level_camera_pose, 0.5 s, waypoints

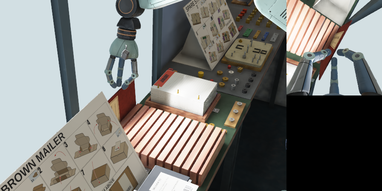R -76 698 1100, -16 94 -30, -89 0 45, 19, tips 0 -18 146, 14 9 146, -15 8 147. Base. Camera 894, 0 56 83, 100 0 0
R481674525484594470411500545019t500500500i500500500m500500500 B500500500

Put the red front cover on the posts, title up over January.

R480683526484594470411500545014t500504500i497498500m504498500
